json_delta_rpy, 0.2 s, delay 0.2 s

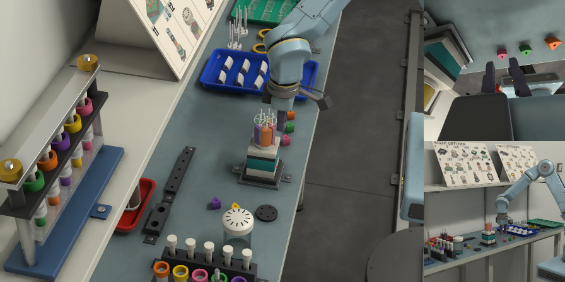R 467 193 65, 0 1 -100, 1 -100 -1, 24. Camera 310 1399 1001, 19 -75 -63, -97 -25 0

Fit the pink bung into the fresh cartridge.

{"arm": {"position": {"x": -0.2, "y": 0.1, "z": -1.5}}}
